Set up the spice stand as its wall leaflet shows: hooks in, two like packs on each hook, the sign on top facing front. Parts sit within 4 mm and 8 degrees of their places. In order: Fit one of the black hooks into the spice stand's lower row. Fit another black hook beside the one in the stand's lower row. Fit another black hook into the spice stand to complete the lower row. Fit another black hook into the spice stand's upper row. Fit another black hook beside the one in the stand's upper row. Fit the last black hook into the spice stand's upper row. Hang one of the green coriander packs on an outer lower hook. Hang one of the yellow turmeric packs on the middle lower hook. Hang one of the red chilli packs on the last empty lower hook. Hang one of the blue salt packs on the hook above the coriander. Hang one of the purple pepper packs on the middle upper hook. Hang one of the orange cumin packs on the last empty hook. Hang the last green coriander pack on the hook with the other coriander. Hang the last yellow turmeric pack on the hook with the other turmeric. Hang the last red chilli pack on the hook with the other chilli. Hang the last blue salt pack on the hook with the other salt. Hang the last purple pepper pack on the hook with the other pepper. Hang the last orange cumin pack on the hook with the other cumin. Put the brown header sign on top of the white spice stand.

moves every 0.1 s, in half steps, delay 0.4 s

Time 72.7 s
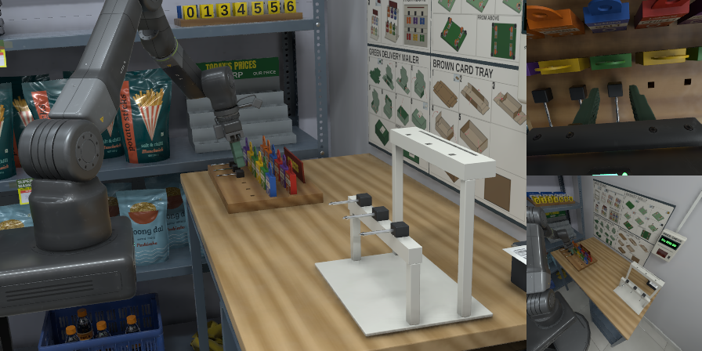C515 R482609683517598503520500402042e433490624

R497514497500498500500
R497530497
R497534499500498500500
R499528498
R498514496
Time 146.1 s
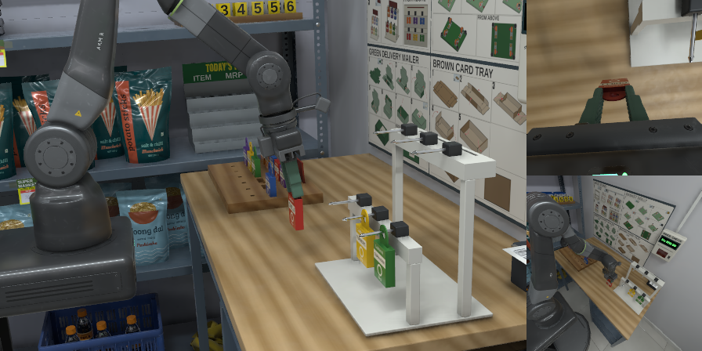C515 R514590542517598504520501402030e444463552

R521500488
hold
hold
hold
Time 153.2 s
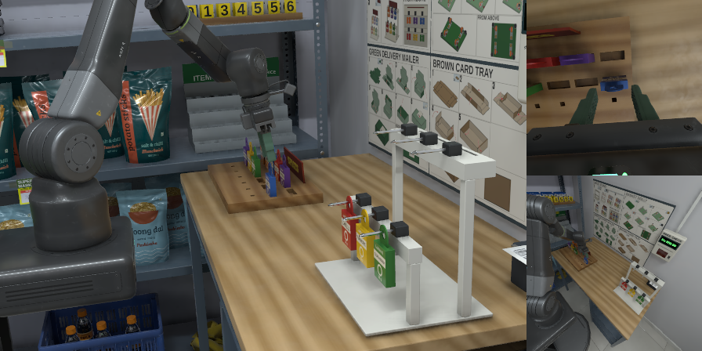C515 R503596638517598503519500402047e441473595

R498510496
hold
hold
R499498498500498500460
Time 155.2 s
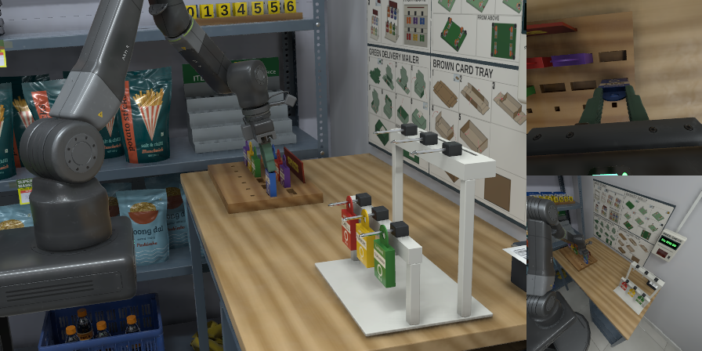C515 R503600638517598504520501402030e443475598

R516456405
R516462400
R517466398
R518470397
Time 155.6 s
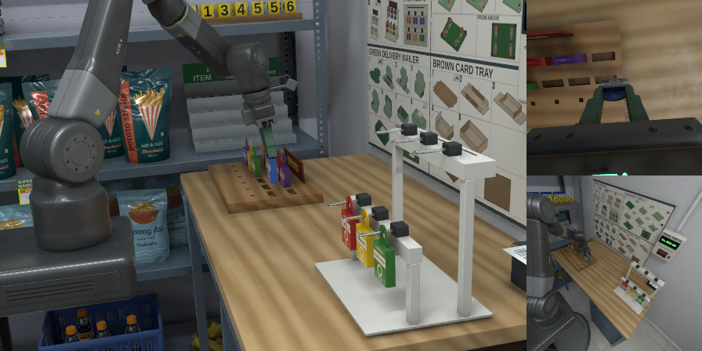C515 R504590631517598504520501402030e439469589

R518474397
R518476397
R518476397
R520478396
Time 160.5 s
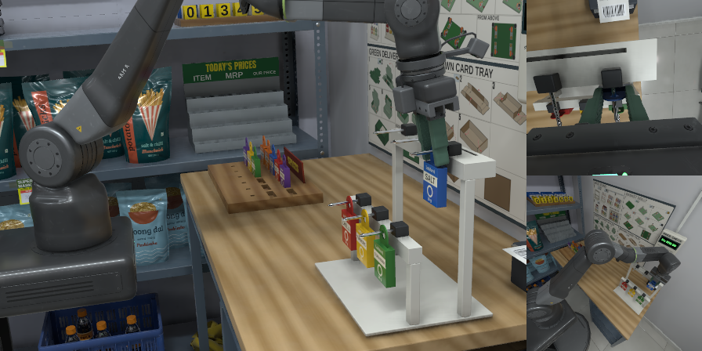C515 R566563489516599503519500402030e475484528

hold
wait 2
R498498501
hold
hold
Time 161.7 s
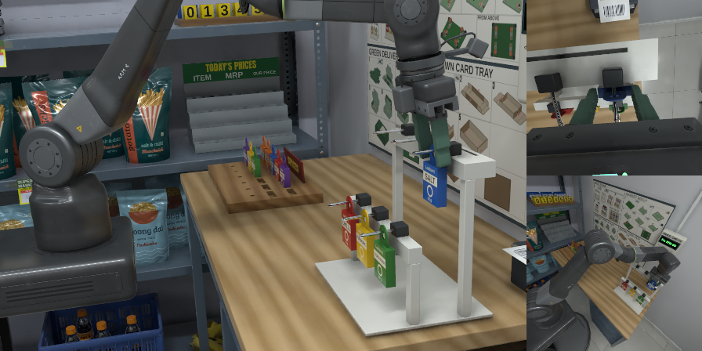C515 R565562490516599503519500402047e475484528

R472466564
R464472589
R461482602
R461490606
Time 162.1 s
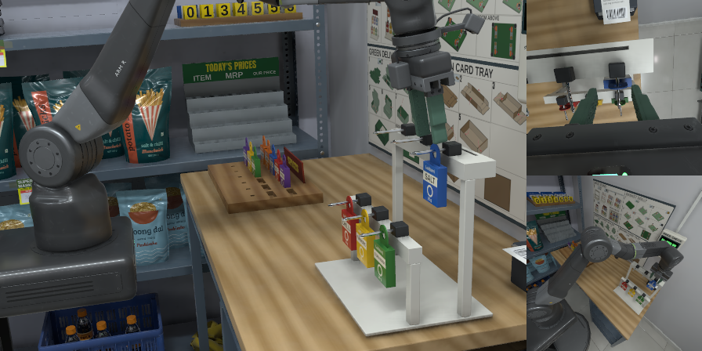C515 R564553492516599503519500402047e472481530

R461496606
R461500606
R461500606
R461502606
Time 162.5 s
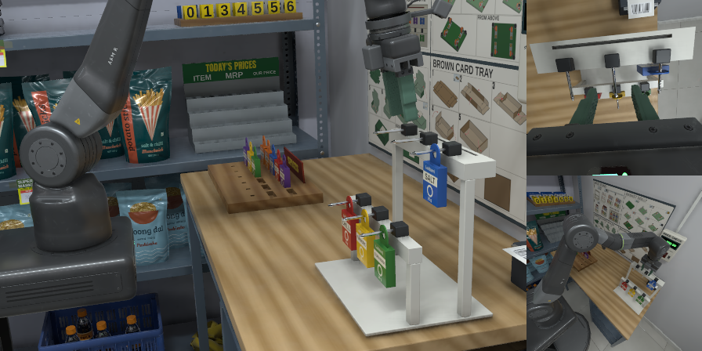C515 R556548511517599503519499402047e462473539

R461506606502498499500
R461508606
R462508603
R462508603
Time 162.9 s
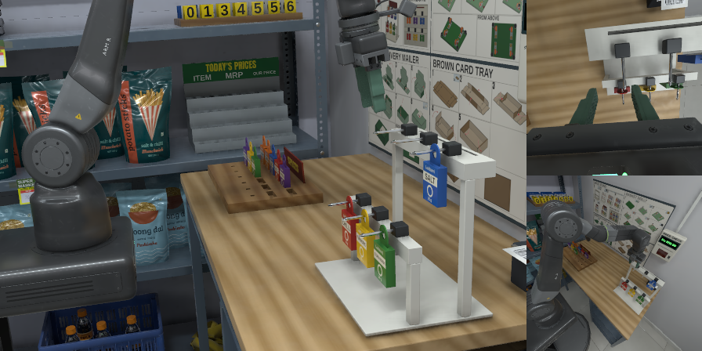C515 R548549534517599502519499402047e452466548

R461508606
R461512606
R462512603
R462512603
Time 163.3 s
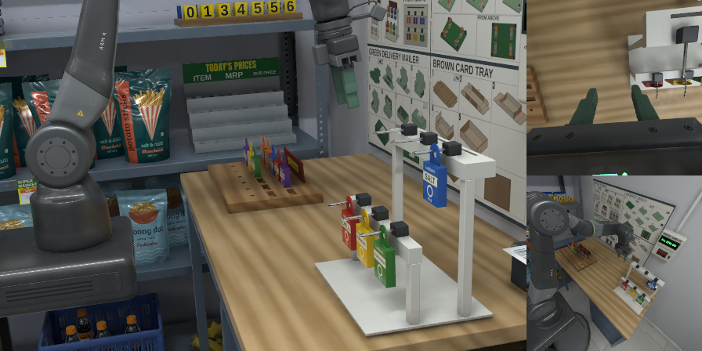C515 R540551557517598503519499402047e444463555

R462514603
R464514603
R464514603
R462516603
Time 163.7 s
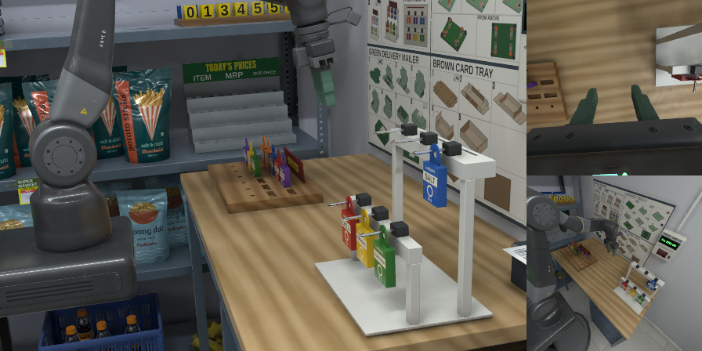C515 R532553581517598503519499402047e438461562

R462516603
R464518603
R464518603
R464518603
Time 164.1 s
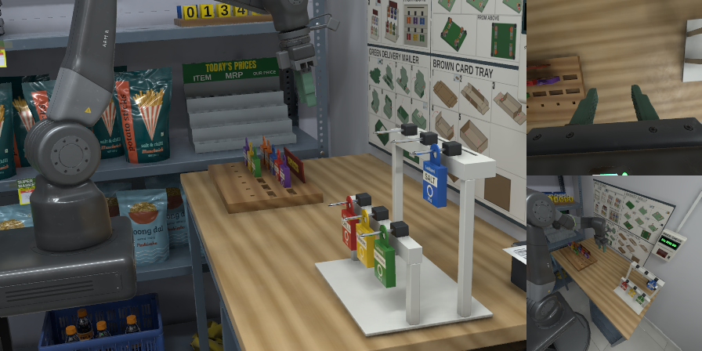C515 R525557604517598503519499402047e436462569

R464520603
R465520602
R465520600
R463522601
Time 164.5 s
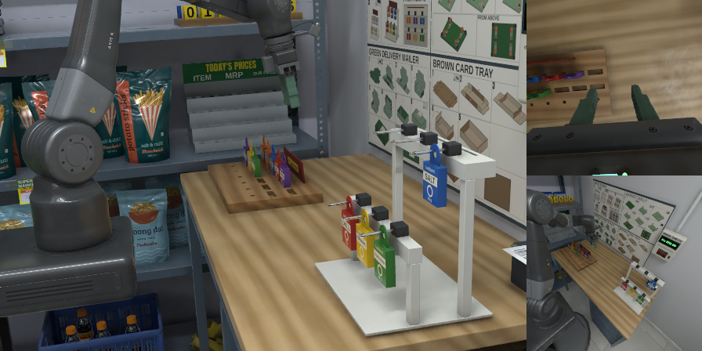C515 R517561627517599503519499402047e436464578

R463524601
R465524600
R465524600
R465526600
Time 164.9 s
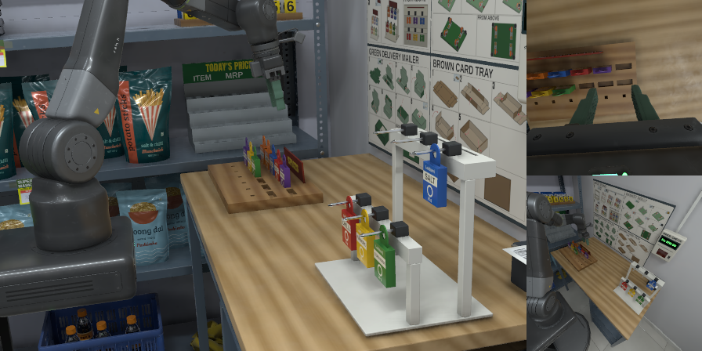C515 R509566650517599503519499402047e437469590

R466528597
R466530597
R466532597
R466536597502498499500
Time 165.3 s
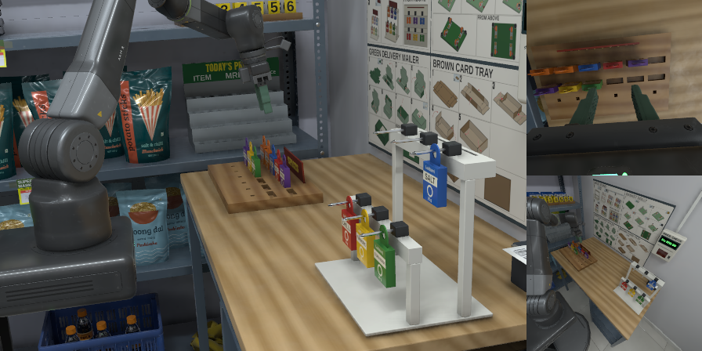C515 R501572673517599503519500402047e437476604

R467540595
R467546590502500499500
R470550582
R478548558
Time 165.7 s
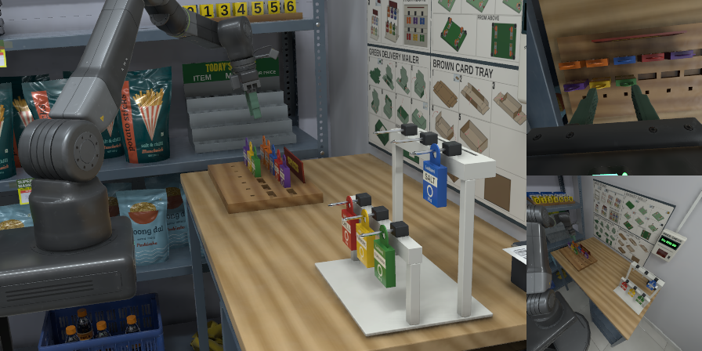C515 R494579695517599503519500402047e436487619

R488540532
R494522511
hold
hold
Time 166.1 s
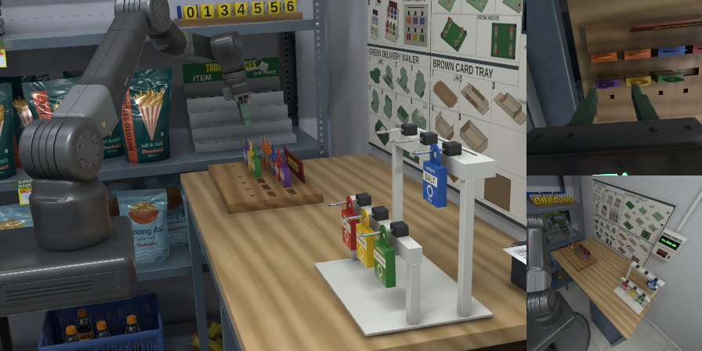C515 R487590714517598503520499402047e434503634

R499496498
hold
R498500496
R498510496
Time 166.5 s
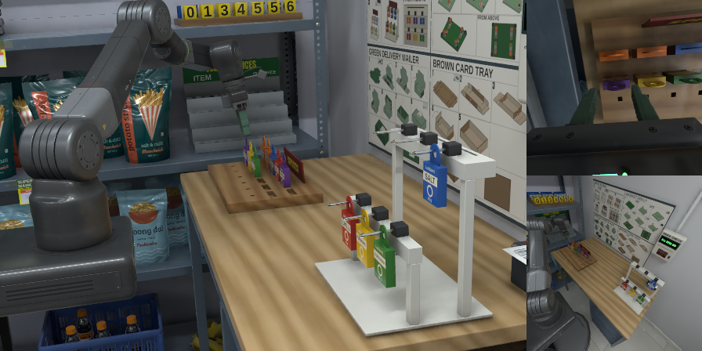C515 R486594717517598503520500402047e434509638

R500520496
R500532496
R500538496
R500534496
R498522496
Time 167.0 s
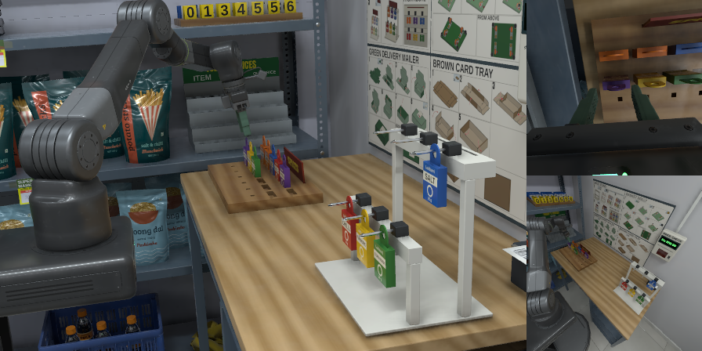C515 R486595717517598504520500402047e434509638

R498508496
hold
R499498498
R499498498500500500460
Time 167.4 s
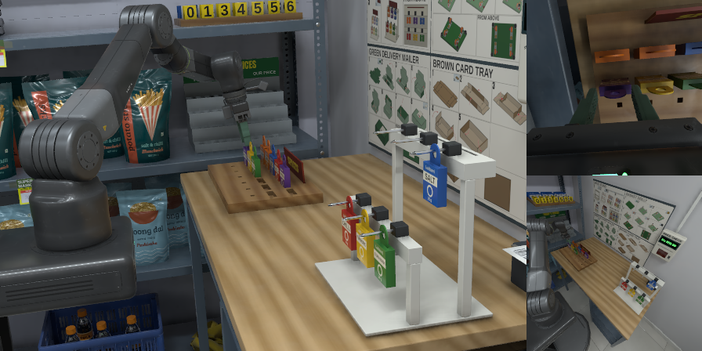C515 R487603717517598503520500402047e434512639

R499498498500500500460
R499496498500500500460
hold
R497498497500500500460
R497498497500500500490
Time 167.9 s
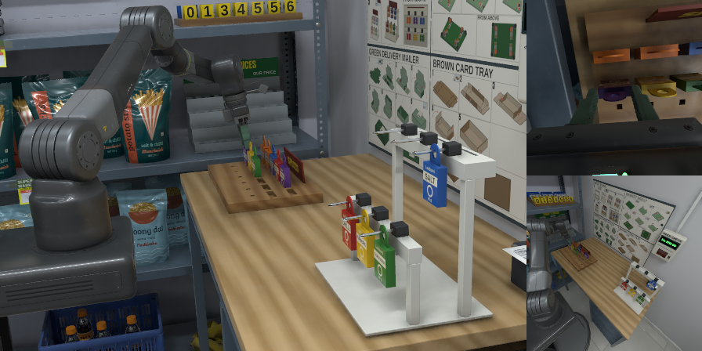C515 R487604717517598503520500402047e435512640

R499498498500500500490
R499498498500500500490
hold
hold
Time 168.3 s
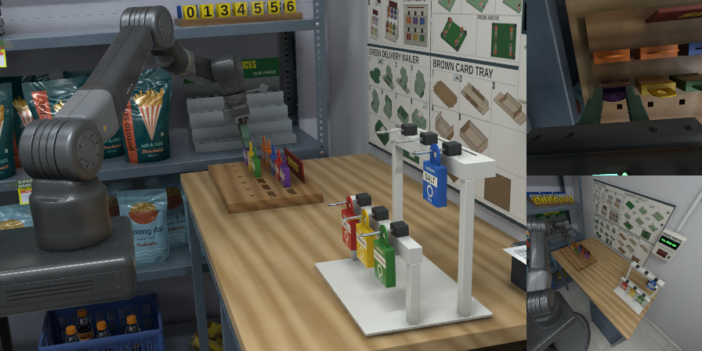C515 R487604717517598503520500402031e435512640

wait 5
R499498494
hold
hold
hold
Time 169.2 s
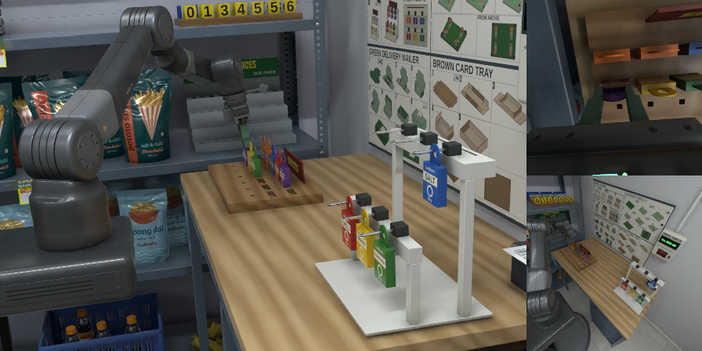C515 R487604717517598503520500402030e435513640

R499480498
R499458498
R499432498
R498418496
R500408485
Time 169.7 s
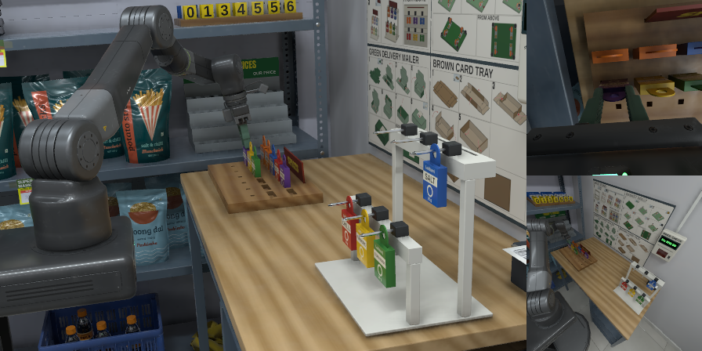C515 R487604716517598503520500402030e435512639

R504408470
R512420444
R516438420
R517452404500500500500
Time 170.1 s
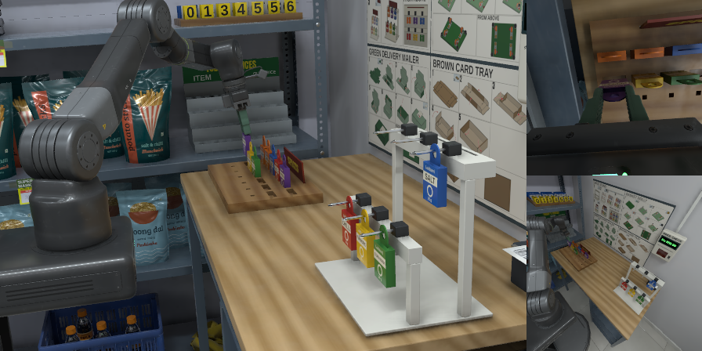C515 R487591716517598503520500402030e434507637

R518462397
R519470394
R521474393
R521478393
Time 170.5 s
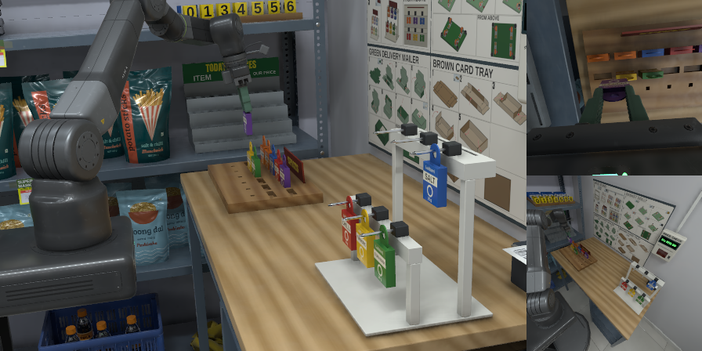C515 R489575705517598503520500402030e433493626

R521480393
R521482393
R521484393
R523486392
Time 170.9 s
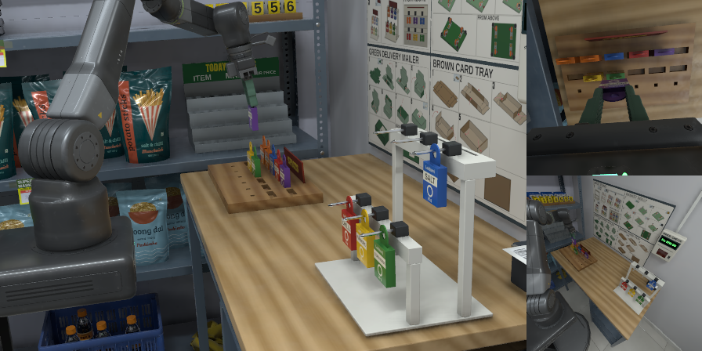C515 R494568683517598504520500402030e433479610

R523488392
R523490392
R523490392
R523492392
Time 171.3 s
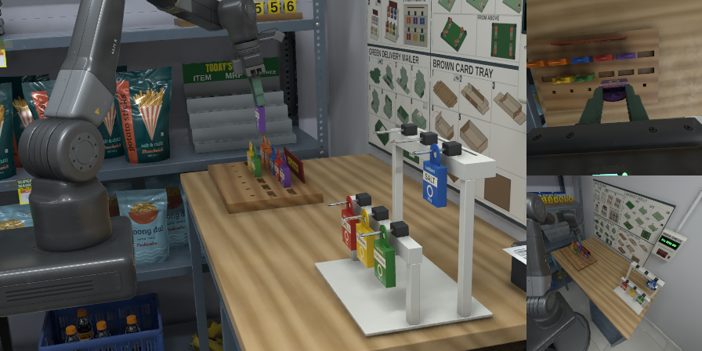C515 R499564659517598504520500402030e432469595

R523492392
R525492392
R525492392
R526494393
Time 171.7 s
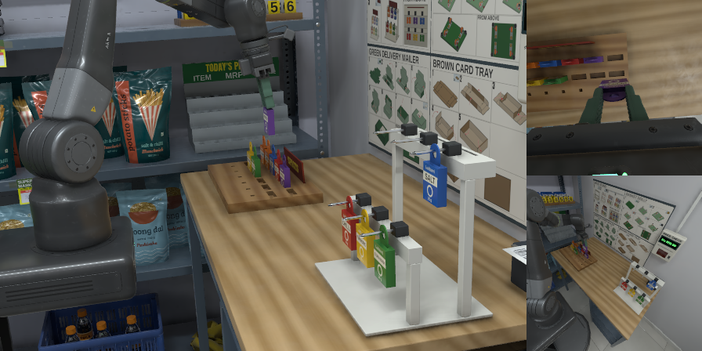C515 R505562636517598504520500402030e431463581

R524496394
R524496394
R526496393
R528496393
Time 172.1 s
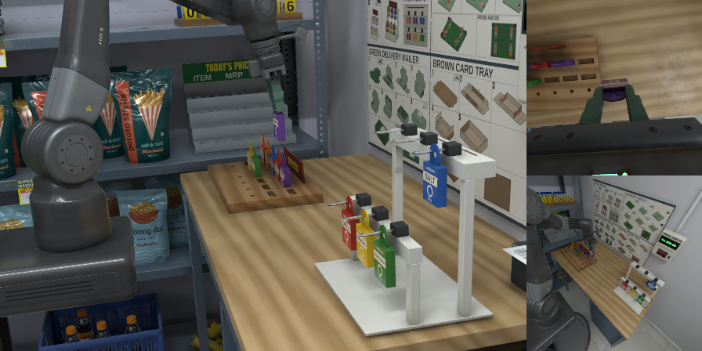C515 R510561613517598504520500402030e429460570

R526496393
R527496395
R528498394
R528500394
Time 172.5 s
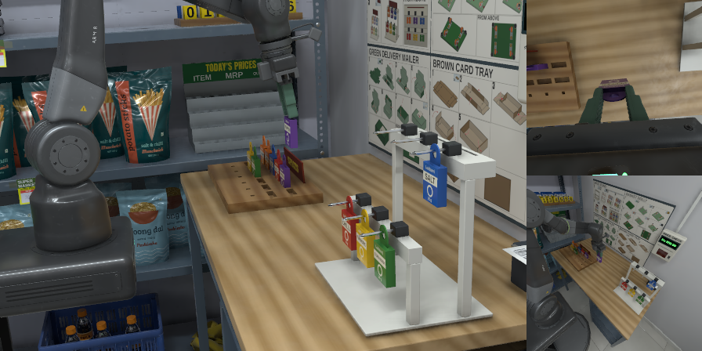C515 R516561590517598504520500402030e429459563

R529498396
R529498396
R531500395
R534500396
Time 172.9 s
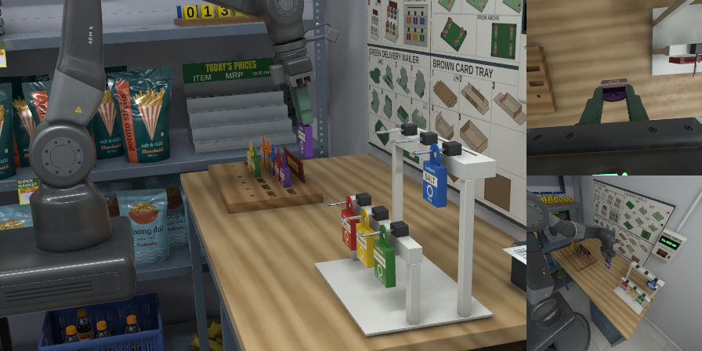C515 R522560566517598504520500402030e431459557

R535500398
R535502398
R537502399
R542502404
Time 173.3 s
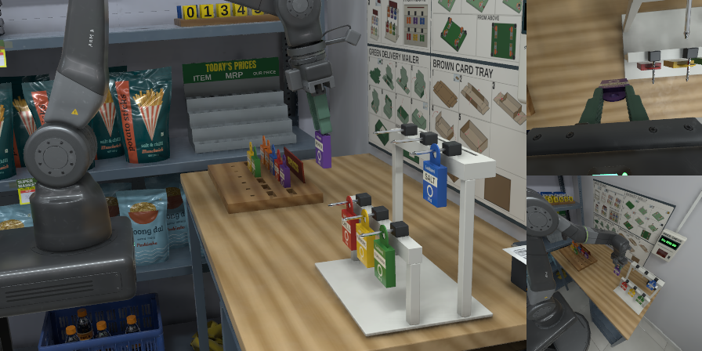C515 R529560543517598504520500402030e437460551

R546500413
R543500436
R536500464
R519498485
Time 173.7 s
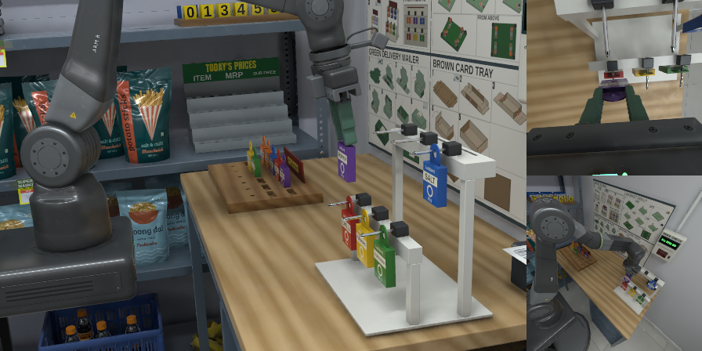C515 R537561521517598504520500402030e447464544

hold
hold
hold
R499500503
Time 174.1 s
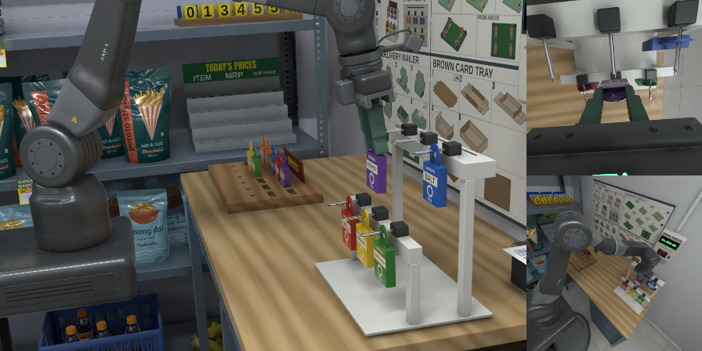C515 R547561506517598504520500402030e457470538

hold
R497498503
R496498506
hold
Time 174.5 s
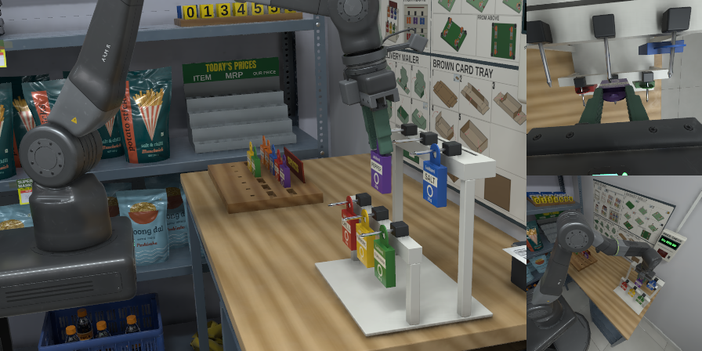C515 R548561505517598503520500402030e458470537

hold
R501498502
R511496506500502500500
R522496510
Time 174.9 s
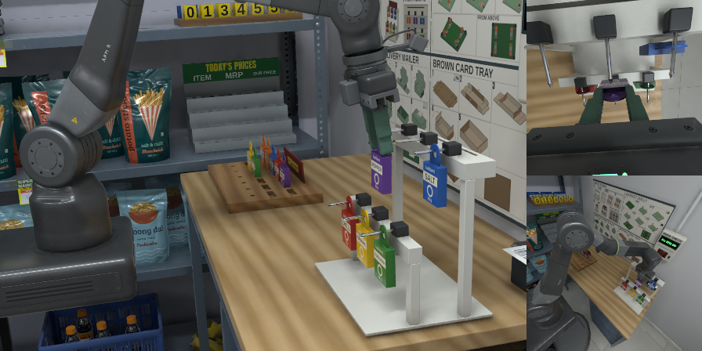C515 R548561506517598503520500402030e458470538

R531496510500502500500
R537498509
R539500508
R535500508
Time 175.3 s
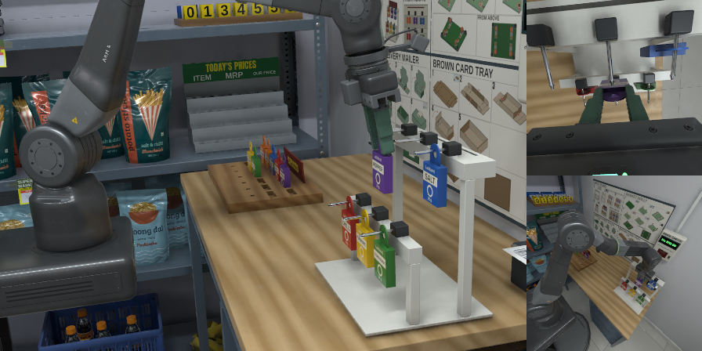C515 R549561506517598503519500402030e459471538

R526502508
R516506506
hold
hold
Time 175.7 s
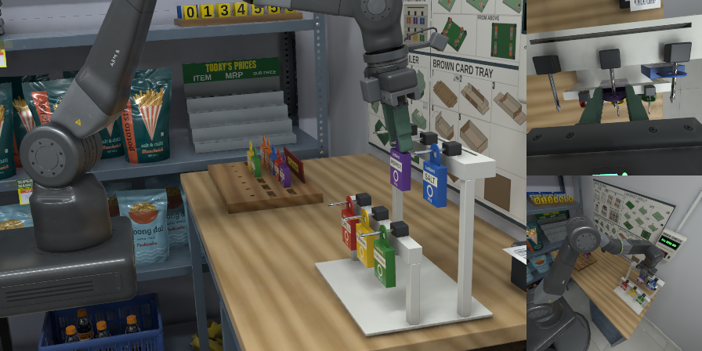C515 R558561508517599503518500402030e465475538

hold
R498498501
R498500501500500500517
hold
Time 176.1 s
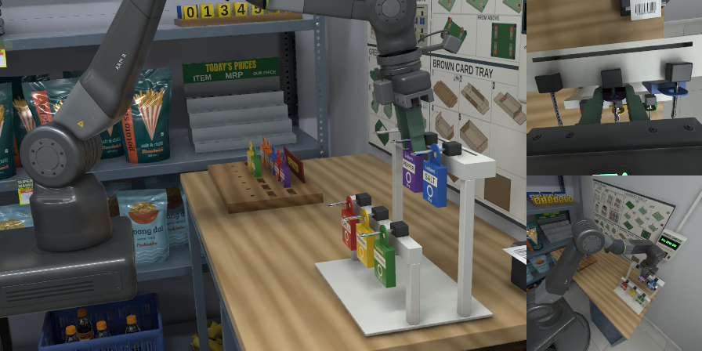C515 R562562509517598503518500402030e469477538

hold
hold
hold
hold
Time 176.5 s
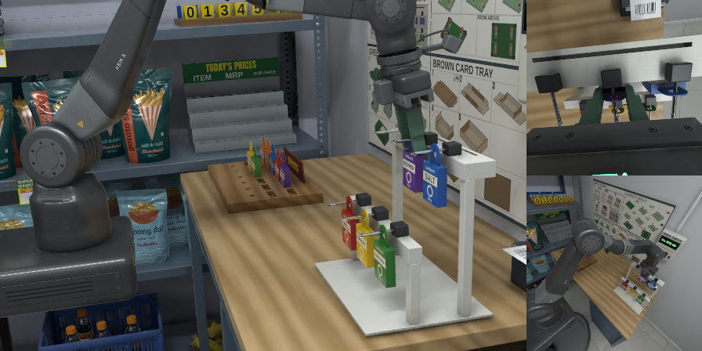C515 R562562509517598503518500402030e469477538

hold
hold
R496496502
hold
R496496502
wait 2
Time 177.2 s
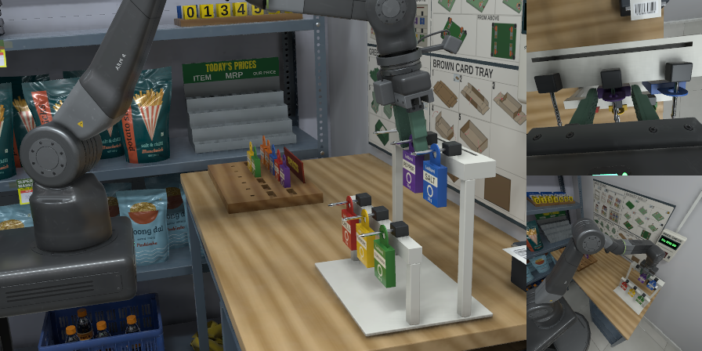C515 R562563509517598503518500402047e469477538

R496476500
R494456501
R491452504
R489460514
R483464539
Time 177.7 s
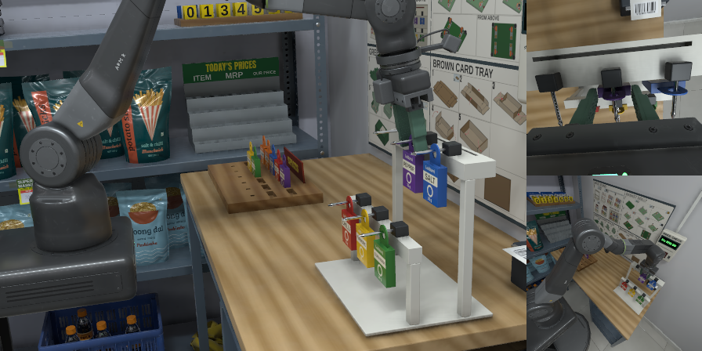C515 R562562509517598503518500402047e468477538

R476464566
R469472589
R465484602
R463494607
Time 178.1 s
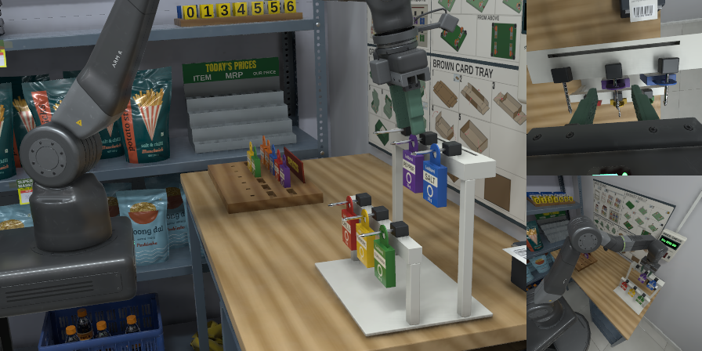C515 R560553510517598503518500402047e465474539

R463500607
R464502609
R466504608
R465508606
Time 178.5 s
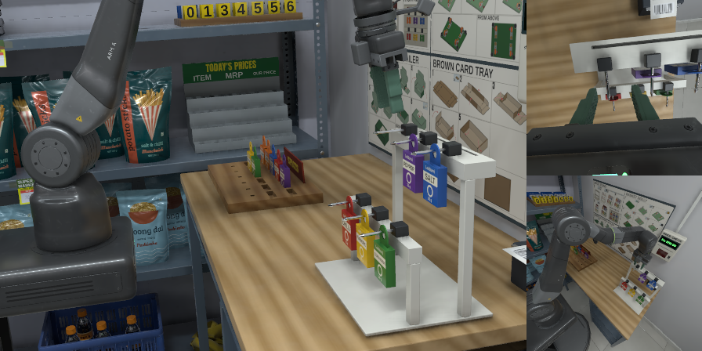C515 R555548528517598503518500402047e456469547

R465510606
R465510606
R465512606
R467514605
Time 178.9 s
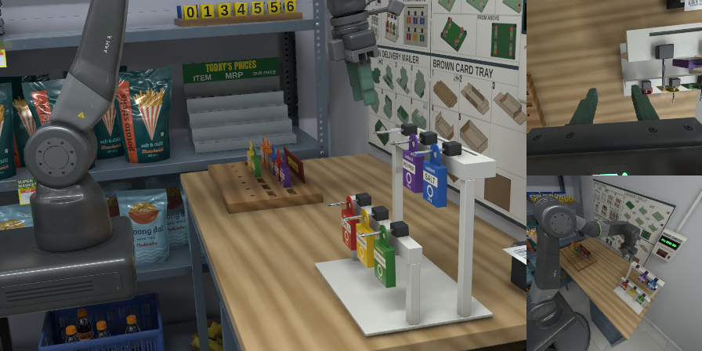C515 R547548552517598503518500402047e448465555

R467514605
R467514605
R467516605
R464520604
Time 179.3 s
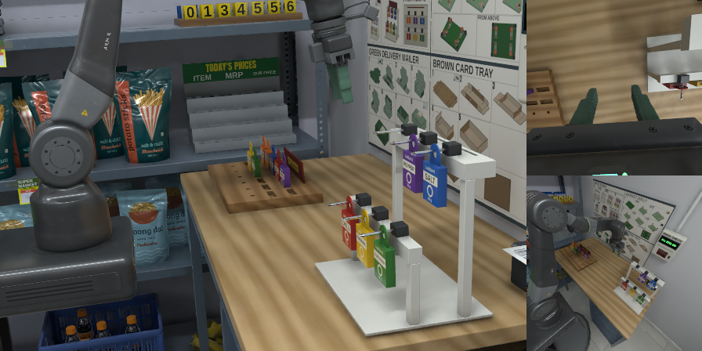C515 R540551575517598503518499402047e443463562

R466520604
R468520603502498499500
R469520605
R466522604
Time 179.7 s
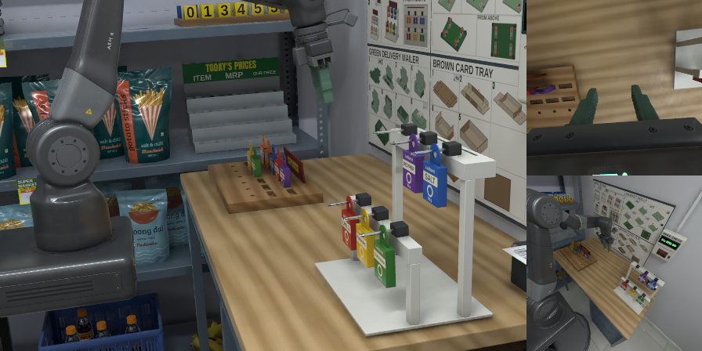C515 R533555599517598503518499402047e441464570

R466522604
R468524603
R468526603
R467526601
